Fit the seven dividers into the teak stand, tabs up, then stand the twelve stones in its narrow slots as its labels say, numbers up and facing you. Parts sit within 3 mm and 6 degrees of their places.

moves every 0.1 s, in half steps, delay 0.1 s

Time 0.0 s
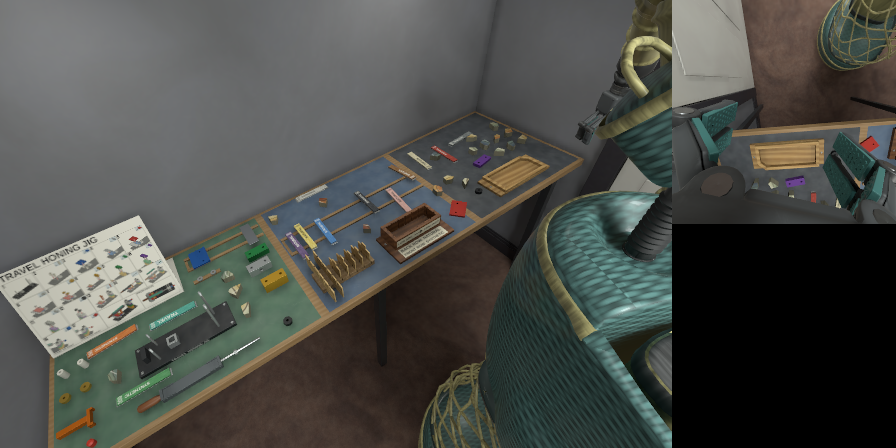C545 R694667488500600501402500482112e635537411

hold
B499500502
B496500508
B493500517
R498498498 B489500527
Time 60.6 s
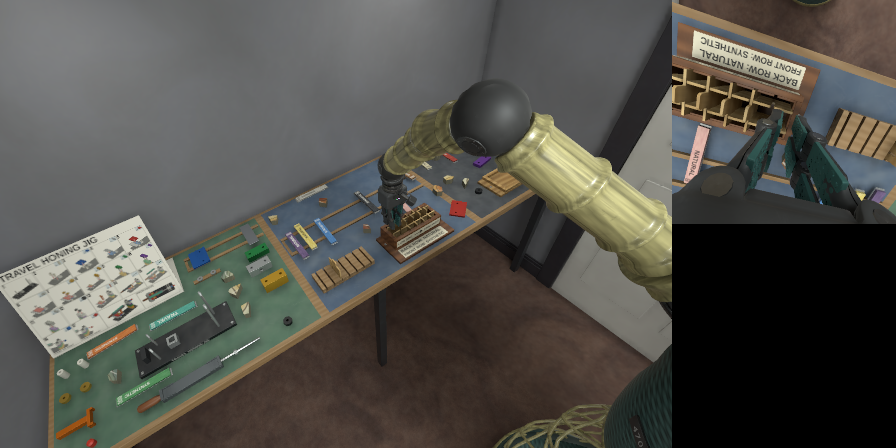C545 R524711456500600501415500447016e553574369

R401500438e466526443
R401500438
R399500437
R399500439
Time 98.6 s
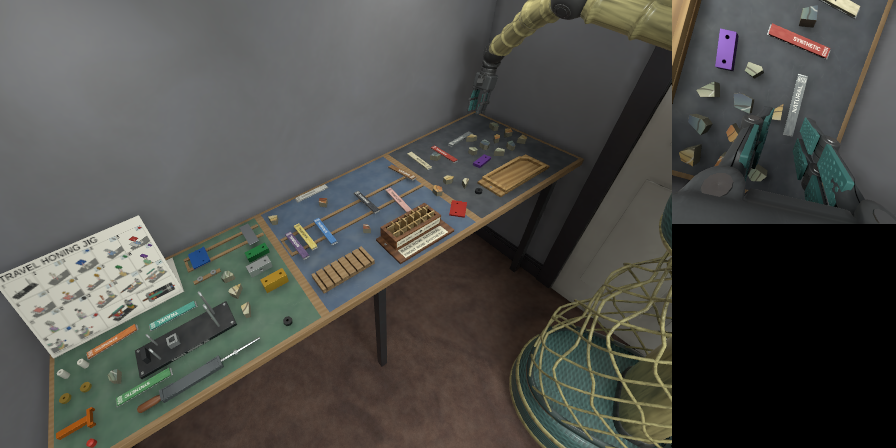C545 R641701617484598488439499579038e659575525

R490514498502432498500
R491516496504432499500
R488514498504434499500e492524499
R489512496504434499500
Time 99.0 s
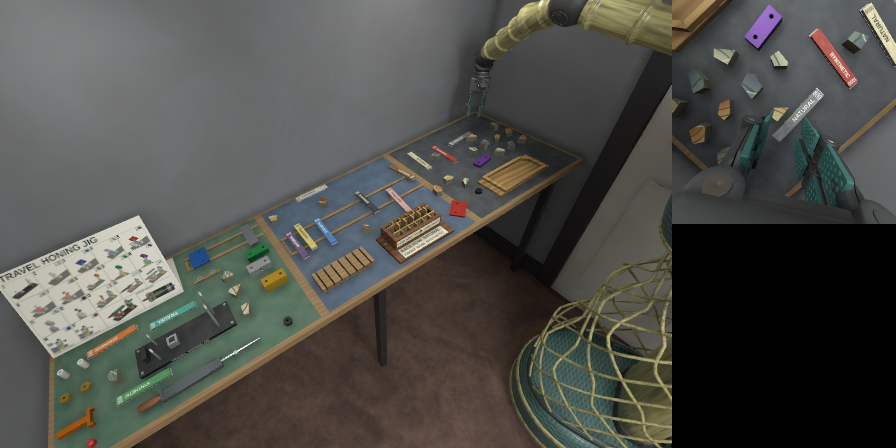C545 R639704617493598484408499539038e660580527

R489514496504434499500
R488514498504434499500
R488514498504434501500
R488514498504432501500
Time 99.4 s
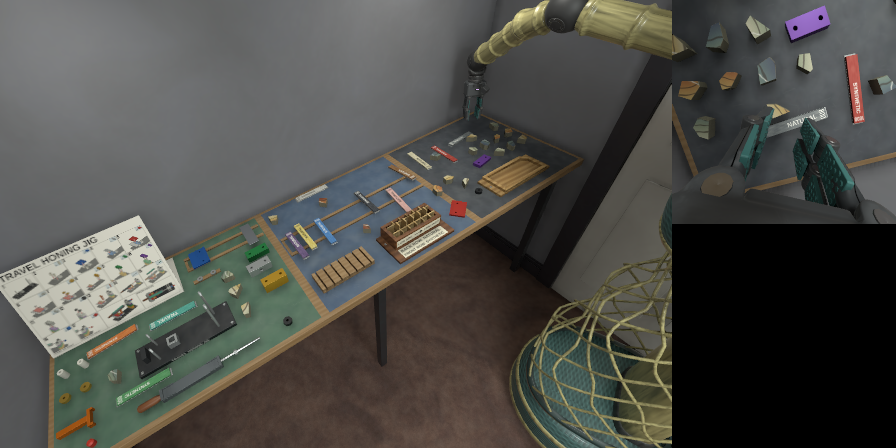C545 R637707616502599486400500490038e658584526

R490514498504432501500e494506497
R488514498504434503500e493504493
R488514498504434503500
R488516498504432503500
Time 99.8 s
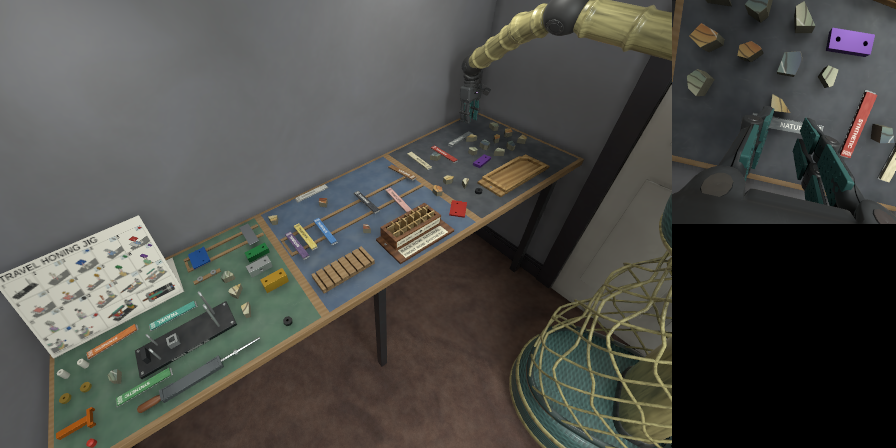C545 R634711616507599491418500443038e657585526

R488514500503432505500
R490514498503434505500
R490514498501434504500
R488514498501434504500e505498505
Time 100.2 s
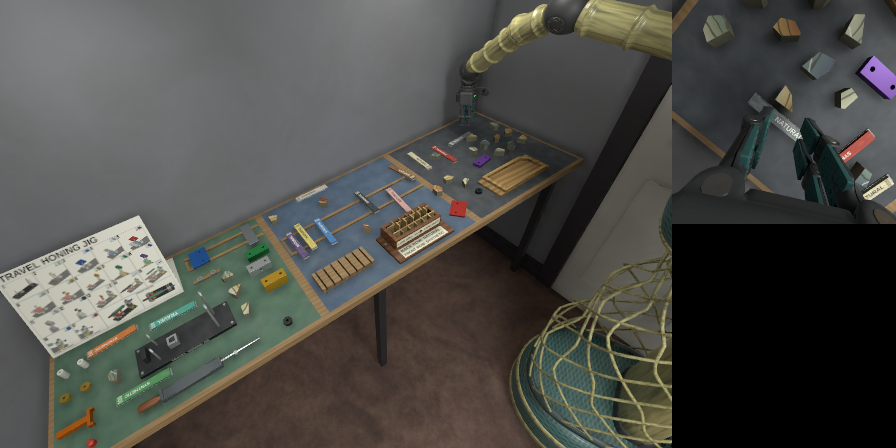C545 R632714616508600497456500410038e658585526

R488514498501434504500
R488514498501432504500
R490514498499432504500
R488512498499434504500
